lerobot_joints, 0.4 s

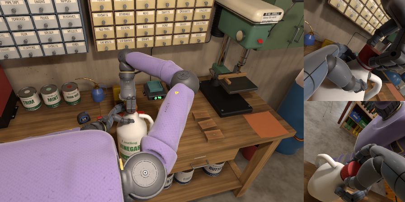R joints 113 43 -112 82 132 -107 -131, 428 -297 341, 6 1 -100, -98 19 -6, 36, tips 17 14 106, 26 65 107, 7 66 107. L joints 62 -9 -86 81 -7 -39 150, 430 -287 284, 0 -97 -26, -100 0 -1, 61, tips 17 -3 106, 26 -80 107, 7 -80 107. Torso joints 506. Camera -219 -194 918, 73 -22 -64, -26 -97 4
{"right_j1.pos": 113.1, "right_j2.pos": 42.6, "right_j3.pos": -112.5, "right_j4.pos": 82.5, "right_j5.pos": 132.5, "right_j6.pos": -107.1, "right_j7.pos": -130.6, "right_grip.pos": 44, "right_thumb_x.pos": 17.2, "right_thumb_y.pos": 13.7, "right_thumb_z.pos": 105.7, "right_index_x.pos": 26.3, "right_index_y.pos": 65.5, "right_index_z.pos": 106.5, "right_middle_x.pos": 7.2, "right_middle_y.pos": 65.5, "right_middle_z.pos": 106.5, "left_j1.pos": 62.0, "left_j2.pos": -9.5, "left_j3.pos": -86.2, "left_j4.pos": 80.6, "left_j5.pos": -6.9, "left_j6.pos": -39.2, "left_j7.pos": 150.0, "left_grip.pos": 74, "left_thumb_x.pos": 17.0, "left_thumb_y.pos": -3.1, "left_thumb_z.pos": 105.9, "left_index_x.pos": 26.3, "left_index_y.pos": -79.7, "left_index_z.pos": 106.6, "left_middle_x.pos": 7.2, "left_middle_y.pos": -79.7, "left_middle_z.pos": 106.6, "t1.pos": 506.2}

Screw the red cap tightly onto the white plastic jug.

{"right_j1.pos": 117.1, "right_j2.pos": 51.6, "right_j3.pos": -116.4, "right_j4.pos": 87.6, "right_j5.pos": 139.7, "right_j6.pos": -88.0, "right_j7.pos": -97.7, "right_grip.pos": 26, "right_thumb_x.pos": 18.9, "right_thumb_y.pos": 45.6, "right_thumb_z.pos": 96.3, "right_index_x.pos": 26.3, "right_index_y.pos": 43.2, "right_index_z.pos": 98.5, "right_middle_x.pos": 7.2, "right_middle_y.pos": 52.3, "right_middle_z.pos": 103.6, "left_j1.pos": 62.3, "left_j2.pos": -9.4, "left_j3.pos": -86.2, "left_j4.pos": 80.7, "left_j5.pos": -6.3, "left_j6.pos": -39.4, "left_j7.pos": 149.9, "left_grip.pos": 56, "left_thumb_x.pos": 15.2, "left_thumb_y.pos": -30.2, "left_thumb_z.pos": 102.9, "left_index_x.pos": 26.3, "left_index_y.pos": -60.5, "left_index_z.pos": 104.7, "left_middle_x.pos": 8.2, "left_middle_y.pos": -69.6, "left_middle_z.pos": 106.4, "t1.pos": 504.0}
